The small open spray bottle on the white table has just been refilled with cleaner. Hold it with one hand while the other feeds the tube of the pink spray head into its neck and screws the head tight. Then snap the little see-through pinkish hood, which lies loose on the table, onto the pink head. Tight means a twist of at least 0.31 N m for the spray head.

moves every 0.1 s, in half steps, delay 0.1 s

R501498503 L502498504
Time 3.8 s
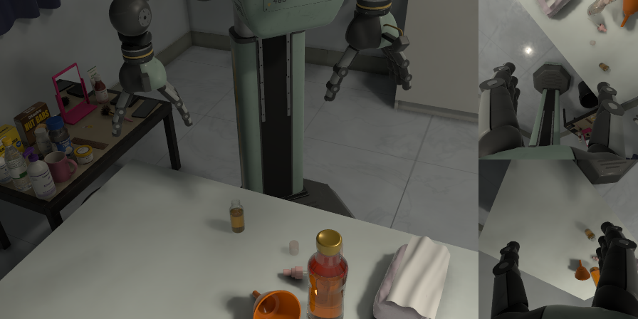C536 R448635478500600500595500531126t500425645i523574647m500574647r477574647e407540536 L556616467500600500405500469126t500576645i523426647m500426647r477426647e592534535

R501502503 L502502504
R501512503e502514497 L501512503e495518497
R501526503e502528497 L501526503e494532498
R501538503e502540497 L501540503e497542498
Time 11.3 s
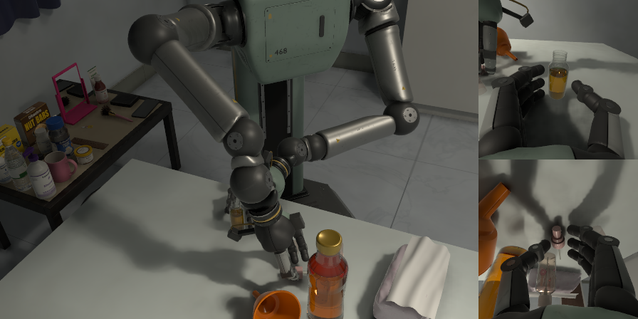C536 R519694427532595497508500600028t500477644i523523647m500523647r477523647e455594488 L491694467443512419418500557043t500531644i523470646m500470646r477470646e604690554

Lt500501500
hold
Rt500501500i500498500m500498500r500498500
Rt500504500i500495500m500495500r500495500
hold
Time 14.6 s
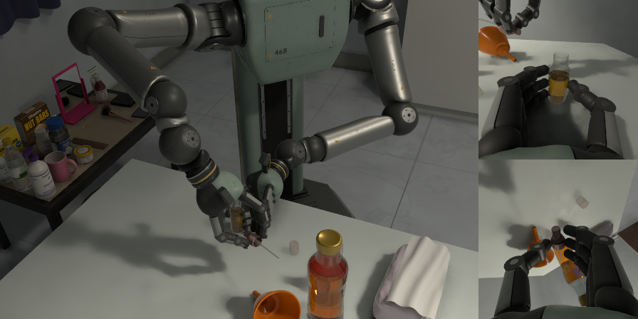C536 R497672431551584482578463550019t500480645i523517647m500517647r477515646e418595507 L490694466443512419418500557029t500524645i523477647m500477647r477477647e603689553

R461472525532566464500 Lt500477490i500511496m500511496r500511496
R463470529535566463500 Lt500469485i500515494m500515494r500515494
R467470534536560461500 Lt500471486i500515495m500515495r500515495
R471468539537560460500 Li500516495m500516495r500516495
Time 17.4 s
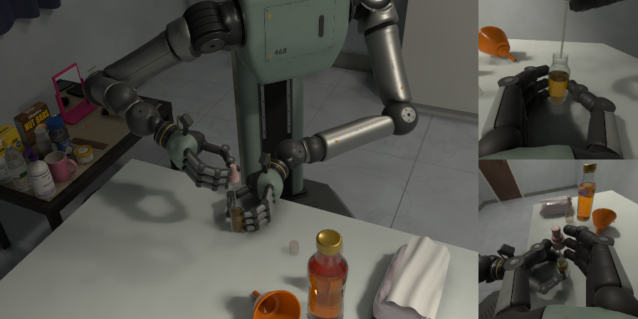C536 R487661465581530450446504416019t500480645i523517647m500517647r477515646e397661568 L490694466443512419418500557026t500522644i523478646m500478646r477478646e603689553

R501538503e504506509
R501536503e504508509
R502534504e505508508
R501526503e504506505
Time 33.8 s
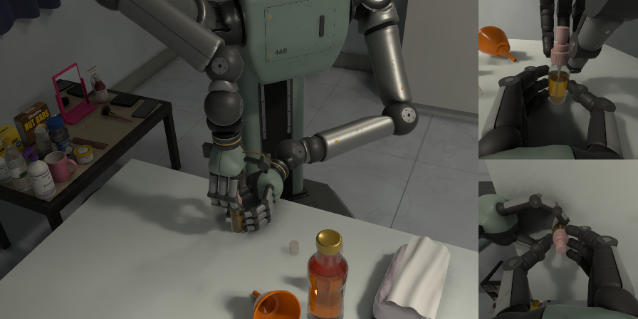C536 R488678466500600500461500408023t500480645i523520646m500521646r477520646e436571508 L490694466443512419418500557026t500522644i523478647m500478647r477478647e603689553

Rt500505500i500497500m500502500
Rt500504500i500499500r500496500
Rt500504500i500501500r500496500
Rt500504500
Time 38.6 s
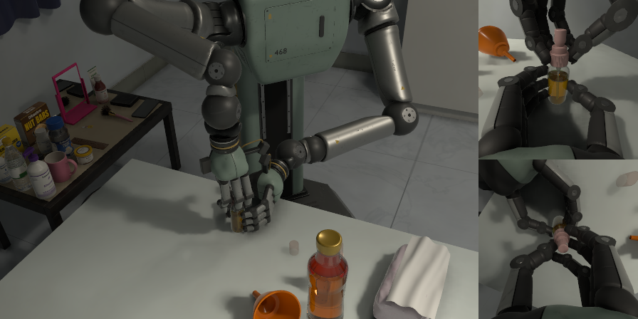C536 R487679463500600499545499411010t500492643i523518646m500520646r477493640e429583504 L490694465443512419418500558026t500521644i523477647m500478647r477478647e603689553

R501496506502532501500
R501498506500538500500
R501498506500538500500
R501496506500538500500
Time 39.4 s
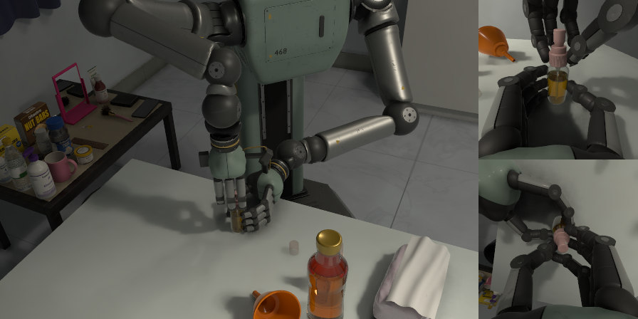C536 R487679464500600499506499400010t500492643i523518646m500520646r477493640e429584504 L490694466442512419419500558026t500520643i523477647m500477647r477477647e603689552

Rt500515492i500487495m500488495
Rt500505498i500496499m500496499
Rt500499500i500501500m500501500
Rr500501500
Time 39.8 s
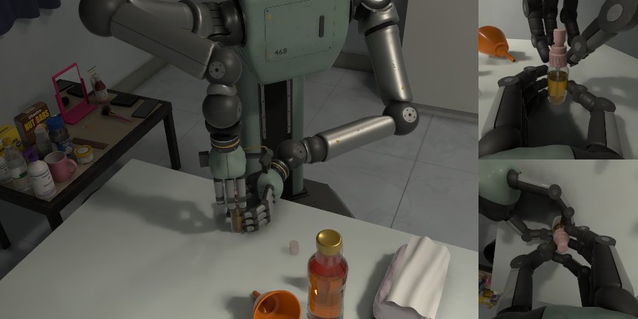C536 R487679464500600499507499400010t500492643i523518646m500520646r477493640e429584504 L490694466442512419419500558026t500521643i523477647m500477647r477477647e603689552

Rt500499500m500501500r500502500
Ri500501500m500501500 Lt500476491
Rt500497500i500503500m500503500r500504501
Rt500489500i500509500m500507500r500512503
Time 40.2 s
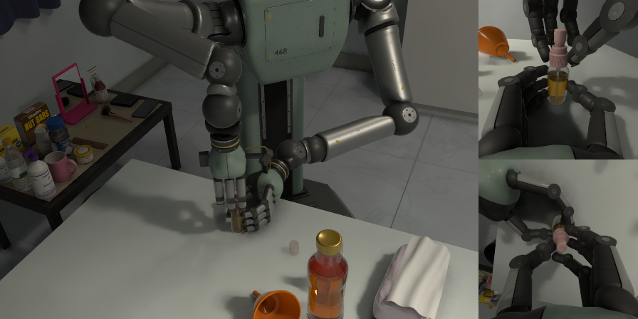C536 R487679464500600500506500400013t500490643i523519646m500521646r477495640e429584504 L490694465442512419419500558026t500521643i523477647m500477647r477477647e603689552

Rt500482501i500513500m500510500r500523505
Rt500478501m500510500r500521505 Lt500473489m500516494r500516494
Rt500486501i500506500m500506500r500521504
Rt500495500i500501500
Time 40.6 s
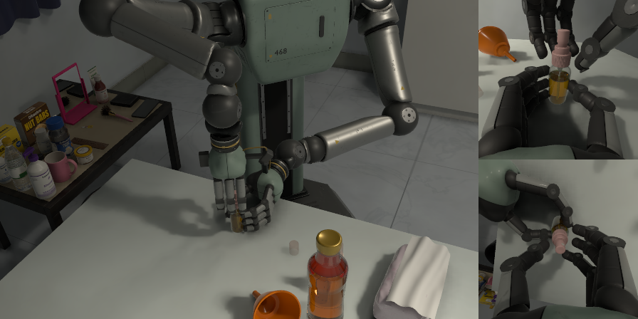C536 R487679464500600500505500400040t500474644i523532646m500531646r477515645e429584504 L490694465443512419418500557026t500523645i523479646m500479646r477479646e603689553

R501494503t500502500i500498500m500498500r500507501
R501472503i500496500m500496500
R504448500500494500500i500495500e506470513
R511428497497456498500m500496500e512452522
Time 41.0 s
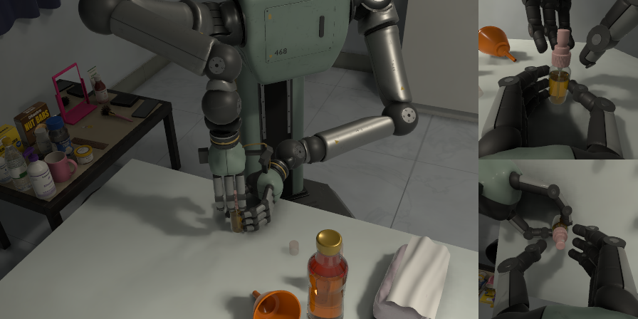C536 R487675464500600499506499400040t500472644i523530646m500530646r477524646e429583505 L490694465443512419418500557026t500523645i523479646m500479646r477479646e603689553

R520420491495416497500i500496500m500496500
R543432477493400496500t500499500i500500501m500499500
R565454461492398497500t500506499i500498500m500498500r500497500e556472486
R580474451491394499500t500500501i500499500m500500501r500501500e572482472
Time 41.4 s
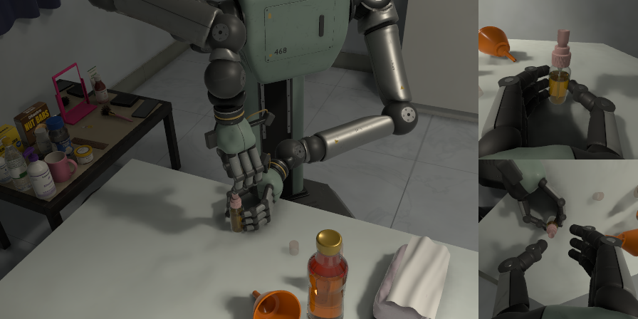C536 R494661460504600497561495421036t500473644i523527647m500527646r477524646e433573509 L490694466443512419418500557026t500523645i523479646m500479646r477479646e603689553

R586492450488394500500t500502500m500499500r500499500e571498462
R583510451486396500500t500508498i500494499m500495499r500496499e565516456 Lt500472487i500516494m500515495
R575530455486396500500t500499500i500499500m500498500r500501500e558528456
R558556468485396502500e540542459
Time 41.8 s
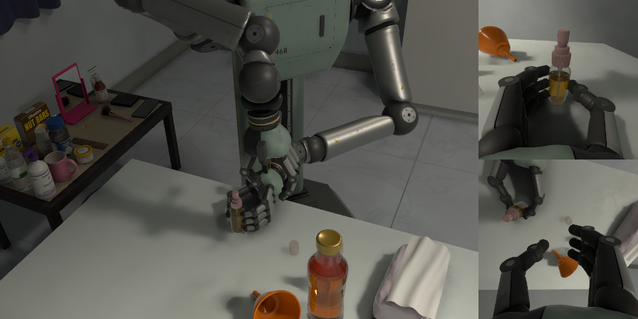C536 R512661449507599493599492489029t500477644i523524646m500524646r477522646e447571501 L490694465443512419418500557026t500523644i523479646m500479646r477479646e603689553

R540574478485398502500r500503501e519550462
R524580489483396504500e509544470
R513568494483406504500e503528483
R507552500487440501500e500522488
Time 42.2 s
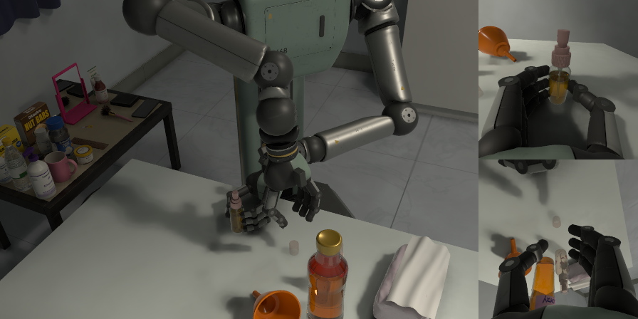C536 R520677444512599490579497562032t500474644i523524646m500525647r477524647e453580494 L490694465443512419418500557026t500523644i523479646m500479646r477479646e603689553

R502532504494478501500e501518491
R501514503
hold
hold
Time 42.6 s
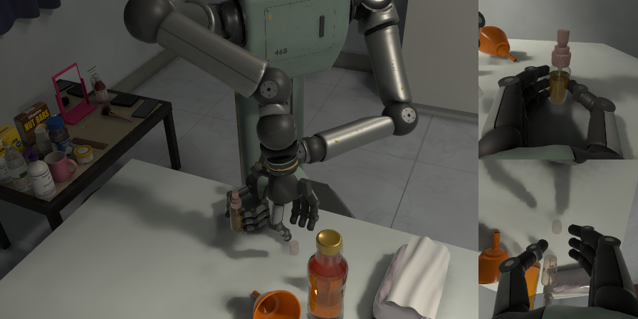C536 R521683444513599489566500575033t500474645i523524646m500525647r477524647e454584492 L490694466443512419418500557026t500523644i523479646m500479646r477479646e603689553

hold
R497516501
R494534501t500505499i500497499m500497499r500497499
R496540502t500501500i500499500m500499500r500499500
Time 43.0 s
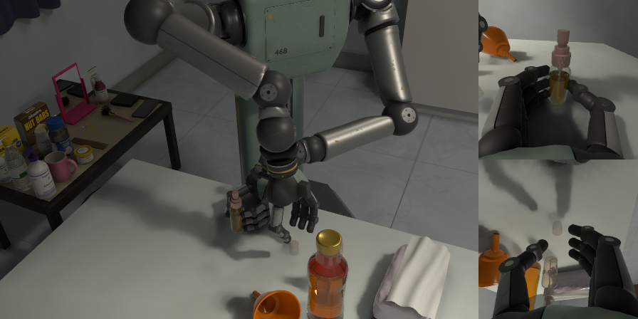C536 R520686444513599488567500575033t500474644i523524646m500525647r477524647e454584492 L490694466443512419418500557026t500523644i523479646m500479646r477479646e603689553

R498536503t500504499i500498499m500497499r500497499
R499530502t500510497i500494499m500494499r500494499
R501524503t500501500i500500501m500499500r500499500
R501512503t500497501i500501501m500501501r500501501
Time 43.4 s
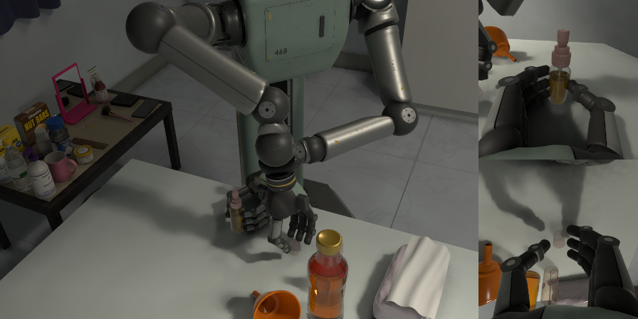C536 R520694444513599489567500575023t500480643i523521646m500521646r477520646e454588490 L490694466443512419418500557026t500523644i523479646m500479646r477479646e603689553

Rr500503501
hold
Rt500500501i500498500m500499500r500498500
Rt500504501i500495500m500495500r500495500
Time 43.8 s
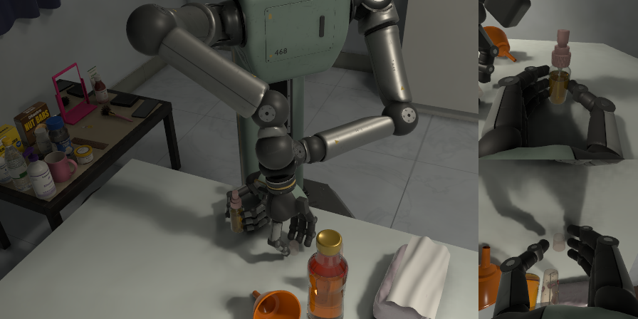C536 R520695444513599488567500575029t500476644i523523647m500522647r477522647e454589489 L490694466443512419418500557026t500523644i523479646m500479646r477479646e603689553

hold
Rt500505500i500495500m500495500r500495500
Rt500504499i500498500m500498500r500498500
Rt500513495i500494498m500494498r500494498
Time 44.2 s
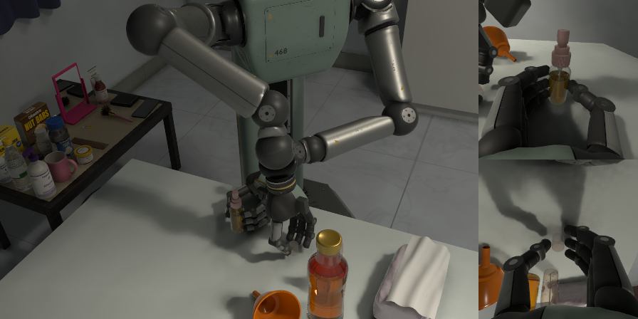C536 R520695444513599488567500575021t500479645i523518647m500518647r477518647e454589489 L490694466443512419418500557026t500523644i523479646m500479646r477479646e603689553

R501494503t500517493i500492497m500491497r500492497
R501478503t500509497i500495499m500494498r500495499
R502460501t500502500i500499500m500492498r500499500
R502452501t500500501i500502501m500492498r500502501
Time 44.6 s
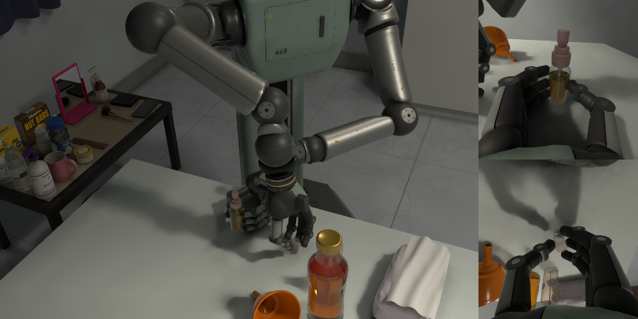C536 R519692444513598488567500575015t500486643i523511645m500519647r477511645e454588490 L490694465443512419418500557026t500523644i523479646m500479646r477479646e603689553

R501456503t500499501m500494499
R502470501i500502501r500503501
R501488503t500499500i500502501m500496499
Ri500502501
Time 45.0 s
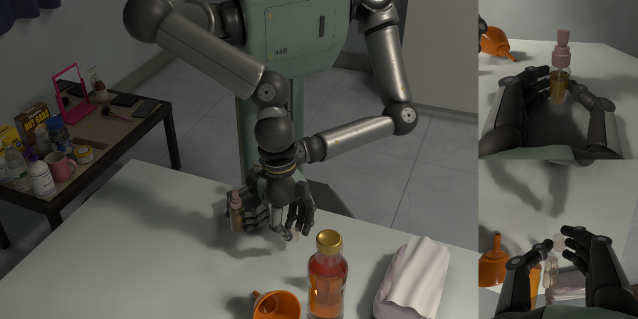C536 R520684444513598488567500575017t500483645i523513645m500518647r477513645e453584492 L490694466443512419418500557026t500523644i523479646m500479646r477479646e603689553

Rt500502499i500500501m500495498r500500501
Rt500502499
R501490503t500502500m500496499
R501478503i500500499m500497499 Lt500471487i500515495r500515495
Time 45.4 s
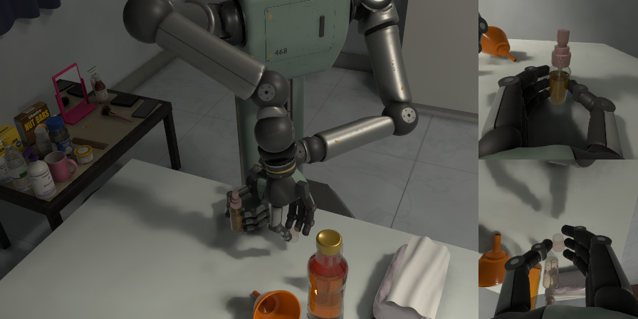C536 R519684444513599488567500575017t500482645i523514647m500517647r477514647e453584492 L490694465443512419418500557026t500523644i523479646m500479646r477479646e603689553

R497454505501500498500t500501500i500501500
R492430509502500497500r500501500e479478518
R482412514502500497500
R469410523504500498500m500498500
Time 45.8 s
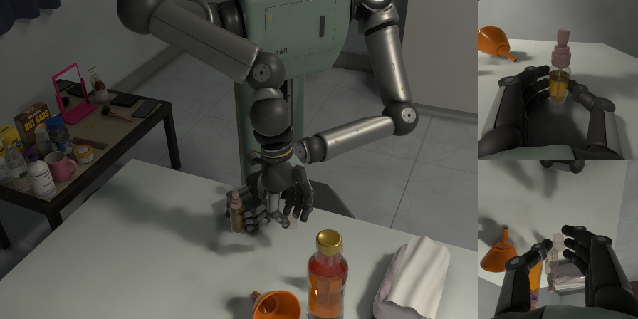C536 R518673445514598489567498574018t500481645i523514647m500517647r477514647e450580495 L490694466443512419418500557026t500523644i523479646m500479646r477479646e603689553

R448430538504500498500
R428456551
R416478558504500498500
R412492561504500498500
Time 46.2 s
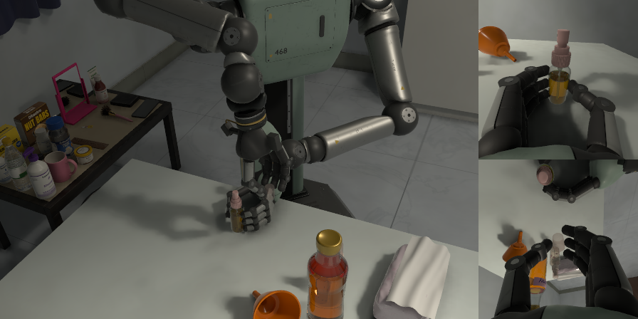C536 R505660454516598491567496574018t500481645i523515647m500517647r477515647e437575504 L490694466443512419418500557026t500523644i523479646m500479646r477479646e603689553

R425504552504500498500e422534538
R441512541504500498500
R468516525
R491516511
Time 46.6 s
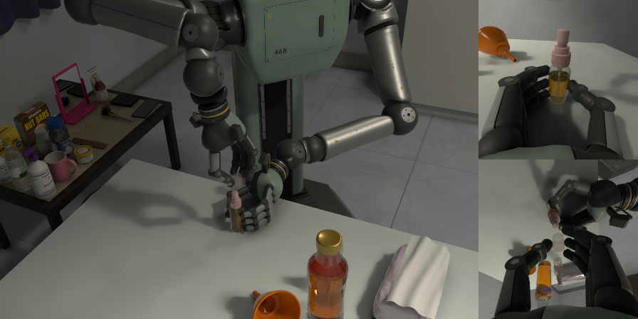C536 R490662463519598493567492574018t500481645i523515647m500517647r477515647e419581514 L490694466443512419418500557026t500523644i523479646m500479646r477479646e603689553

R501510503
hold
hold
hold
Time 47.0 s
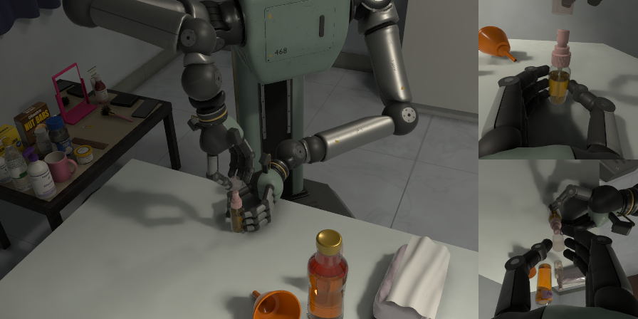C536 R489664464518598494567492574018t500481645i523515647m500517647r477515647e418582514 L490694465443512419418500557026t500523644i523479646m500479646r477479646e603689553

R498506506496500502500
R499516509494500506500
R498518506
R501518503
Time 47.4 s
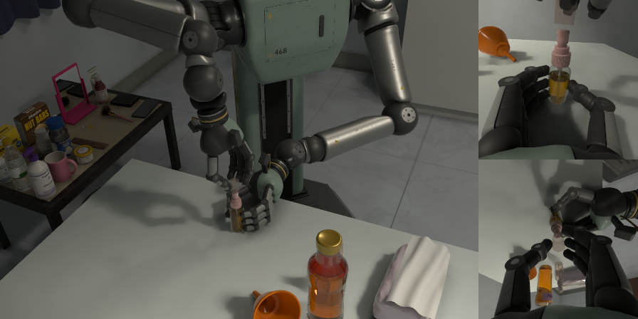C536 R489666465516598491567496574018t500481645i523515647m500517647r477515647e418583514 L490694466443512419418500557026t500523644i523479646m500479646r477479646e603689553

R501520503
R501520503
R501518503
R501514503t500501500m500498499 Lt500471486m500514496
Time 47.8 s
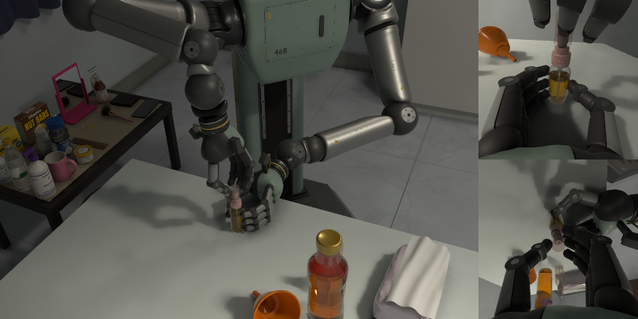C536 R489671464516598491567496574018t500481645i523515647m500517647r477515647e418584513 L490694466443512419418500557026t500523644i523479646m500479646r477479646e603689553

Rm500499500
R502500501t500499500m500501500
Ri500501500r500501500
Rt500499500i500502500m500501500r500502500
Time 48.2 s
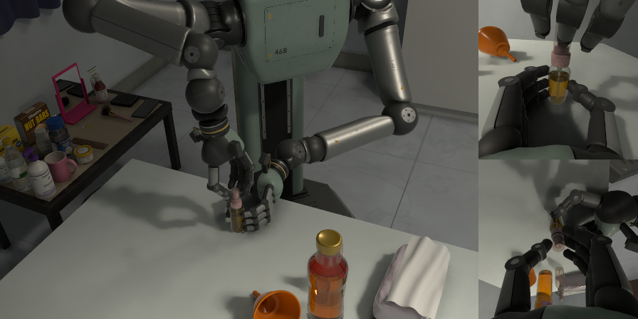C536 R489672464516598491567496574019t500481645i523515647m500518648r477515647e418585513 L490694466443512419418500557026t500522644i523478646m500478646r477479646e603689553

Rt500498500m500501500
Rt500496500i500504500m500503500r500504500
Rt500495500i500506500m500505500r500506500
Rt500497499m500503499
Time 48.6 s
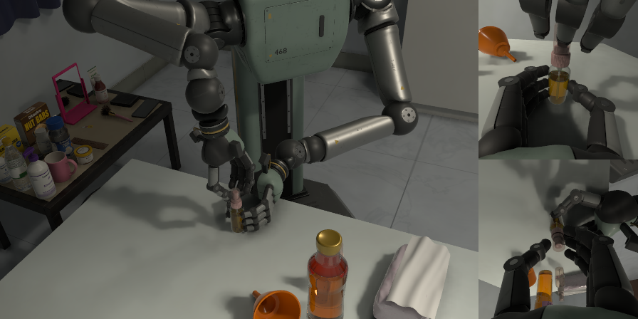C536 R489672464516598491567496574023t500479645i523517647m500520648r477517647e418585513 L490694466443512419418500557026t500522644i523478646m500478646r477479646e603689553

hold
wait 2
R501496503
R501482503
R502466504
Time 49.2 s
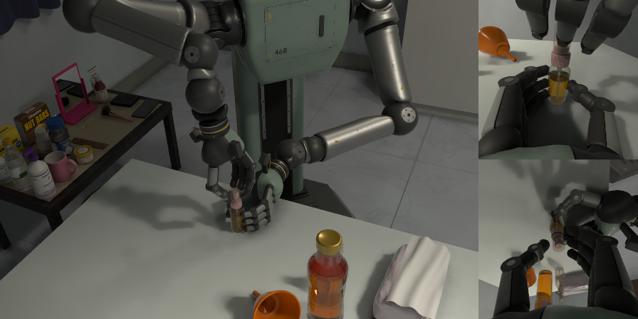C536 R489672464516598491567496574028t500476645i523522647m500522647r477522647e418585513 L490694466443512419418500557026t500522644i523478646m500478646r477479646e603689553

R509462508
R514470516
R519486519
R521504520
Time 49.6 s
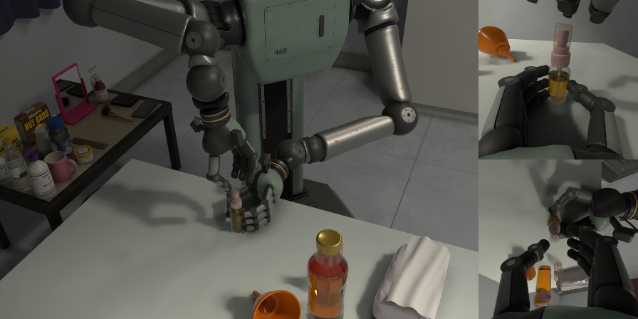C536 R490666465516598491567496574028t500476645i523522647m500522647r477522647e418582514 L490694466443512419418500557026t500522644i523478646m500478646r477479646e603689553

R514512516
R505510508
R501510503
R501510503
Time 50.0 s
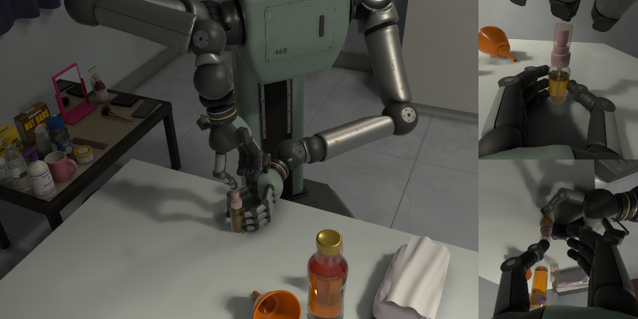C536 R493667468516598491567496574028t500476645i523522647m500522647r477522647e419581514 L490694466443512419418500557026t500522644i523478646m500478646r477479646e603689553

R501512503t500499501
R501514503500500500500
R501518503
R500522504
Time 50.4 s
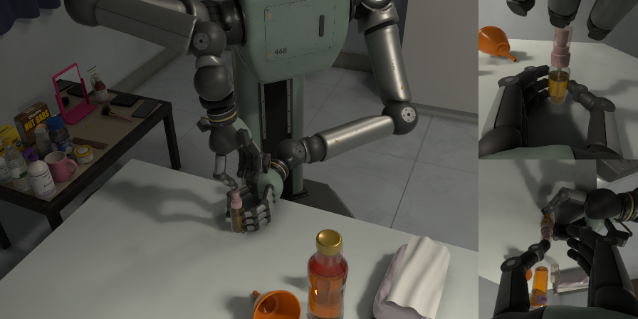C536 R493668468516598490567497574026t500478644i523522647m500522647r477522647e419582513 L490694466443512419418500557026t500522644i523478646m500478647r477478646e603689553

R500526504t500497502
R501530506t500496503
R501530506t500494504
hold
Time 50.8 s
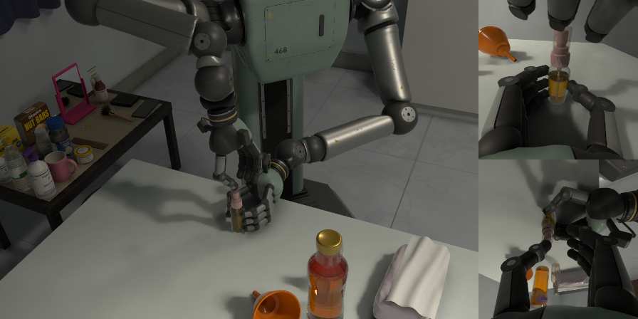C536 R492669468515598488567499574024t500480643i523522647m500522647r477522647e420581513 L490694466443512419418500557026t500522644i523478646m500478647r477478646e603689553

Rt500492505
Lm500516495
R500526507t500489505i500502500m500502500r500502500
R501506510t500485505i500504500m500504500r500504500e492514497
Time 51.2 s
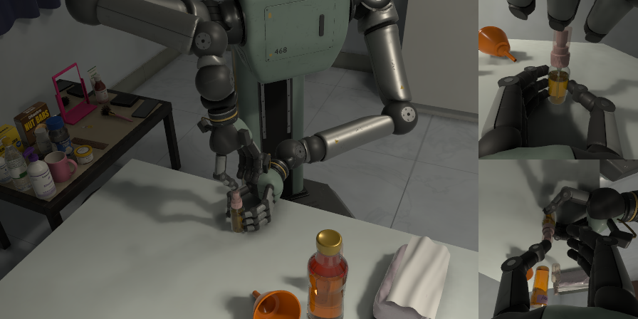C536 R492668468514598488567499574024t500480643i523522647m500522647r477522647e420581513 L490694466443512419418500557026t500522644i523478646m500478647r477478647e603689553

R499482513t500484504
R497456524t500486503
R497432538t500496500 Lt500478491i500512496m500512496r500512496
R494430551t500504498 Lt500492498i500504499m500504499r500504499
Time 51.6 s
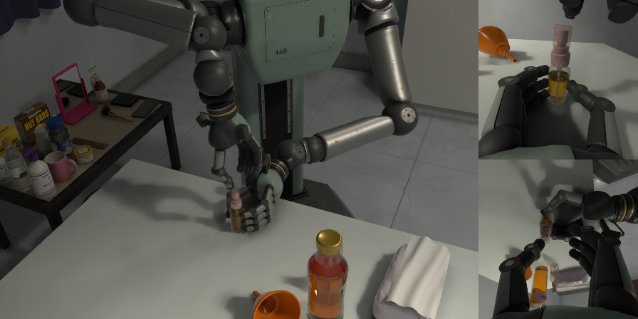C536 R492664470515598490567497574041t500466648i523525647m500526647r477525647e418581515 L490694465443512419418500557026t500522644i523478646m500478647r477478647e603689553

R493442552t500507497e482476543 Lt500501500i500499500m500499500r500499500
R493456545e489470543
R494468536e493474533 Lt500501500i500499500m500499500r500499500
R498480522e497484519
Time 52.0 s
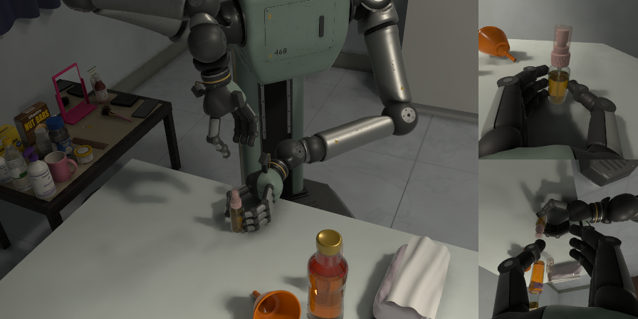C536 R490652481516598490567496574038t500470645i523526647m500526647r477526647e414576524 L490694466443512419418500557030t500524644i523476647m500477647r477477647e603689553

Rt500501500 Lt500502500i500497500m500497500r500497500
Lt500507500i500494500m500493500r500493500
Lt500511500i500492500m500492500r500492500
Lt500508500i500494500
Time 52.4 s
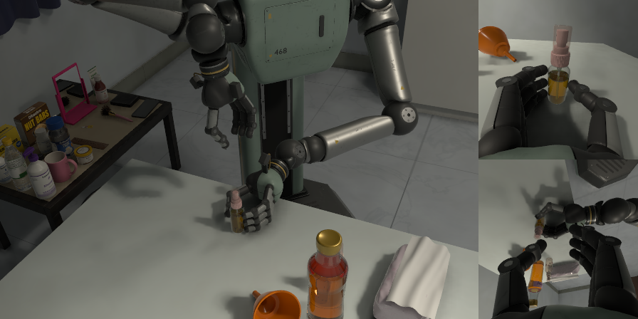C536 R490649483516598491567496574036t500472645i523526647m500526647r477526647e414574527 L490694466443512419418500557032t500525644i523475647m500475647r477475647e603689553

L503498507
L512498519
L524496534
L535490550e540504523
